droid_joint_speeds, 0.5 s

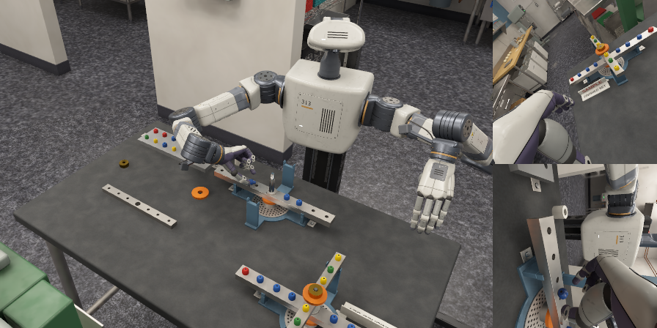R joints 77 37 -60 83 136 -110 -138, 472 -113 89, -7 71 -70, -100 -10 1, 23, tips 15 20 125, 15 74 126, 7 43 74, -10 40 66, -21 39 59. L joints 97 64 -59 95 78 -95 27, 557 383 213, 0 0 -100, -100 0 0, 96, tips 15 12 123, 21 -106 124, 4 -106 125, -13 -107 122, -28 -104 102. Torso joints 544. Base. Camera 1465 308 971, -73 -32 -61, -41 91 2

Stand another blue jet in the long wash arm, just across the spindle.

[0.11, -0.08, -0.22, -0.13, 0.04, -0.14, -0.27, 0.76, 0.000, 0.000, 0.000, 0.000, 0.000, 0.000, 0.000, 0.000, 0.000, 0.000, 0.000, 0.000, 0.000, 0.000, 0.000, 0.00, 0.00, 0.00, 0.00, 0.00, 0.00, 0.00, 0.00, 0.000, 0.000, 0.000, 0.000, 0.000, 0.000, 0.000, 0.000, 0.000, 0.000, 0.000, 0.000, 0.000, 0.000, 0.000, 0.001, 0.000, 0.000, 0.000]
